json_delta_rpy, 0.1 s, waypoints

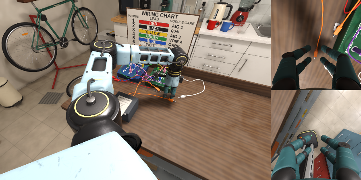R 396 -285 195, 0 0 -100, -23 -97 0, 25, tips 19 -20 131, 19 20 131, -19 20 131, -19 -20 131. L 442 439 54, 0 0 -100, 61 79 0, 24, tips 19 20 131, 19 -20 131, -19 -20 131, -19 20 131. Base. Head 66 44. Camera 86 76 534, 29 66 -69, 92 -40 0

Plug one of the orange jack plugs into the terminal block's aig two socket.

{"right": {"position": {"x": 0.2, "y": -0.1, "z": -0.2}, "rotation": {"roll": 0.2, "pitch": -0.3, "yaw": 0.0}, "grip": 0.23, "thumb": {"thumb_x": 0.0, "thumb_y": -0.4, "thumb_z": -0.2}, "index": {"index_x": 0.0, "index_y": 0.6, "index_z": -0.2}, "middle": {"middle_x": 0.0, "middle_y": 0.4, "middle_z": -0.1}, "ring": {"ring_x": 0.0, "ring_y": -0.5, "ring_z": -0.1}}, "left": {"position": {"x": 0.8, "y": 0.2, "z": -4.0}, "rotation": {"roll": 0.0, "pitch": 0.0, "yaw": -1.5}, "thumb": {"thumb_x": 0.0, "thumb_y": 0.6, "thumb_z": 0.3}, "index": {"index_x": 0.0, "index_y": -1.1, "index_z": 0.2}, "middle": {"middle_x": 0.0, "middle_y": 0.2, "middle_z": 0.1}, "ring": {"ring_x": 0.0, "ring_y": -0.2, "ring_z": 0.1}}, "base": {"forward": -0.1, "left": 0.0, "turn_left": 0.0}, "head": {"pan": -0.1, "tilt": 0.0}}
